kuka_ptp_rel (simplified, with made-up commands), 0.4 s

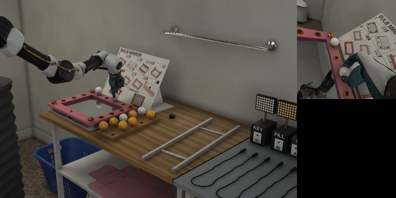R joints 43 22 52 35 -63 -32, 621 -403 83, -1 0 -100, 97 26 -1, 26, tips 13 25 124, 24 65 125, 6 68 126, -10 43 56, -22 42 51. Torso joints 398. Base. Camera -1273 -1165 779, 90 27 -34, 29 -96 -1

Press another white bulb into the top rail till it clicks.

PTP_REL {A1 -0.19, A2 0.11, A3 0.40, A4 0.06, A5 -0.14, A6 0.11}
GRIP(13.2)
SET_thumb({thumb_x -6.5, thumb_y -39.7, thumb_z 15.9})
SET_index({index_x 3.8, index_y 19.0, index_z 6.7})
SET_middle({middle_x 0.6, middle_y 22.0, middle_z 9.5})
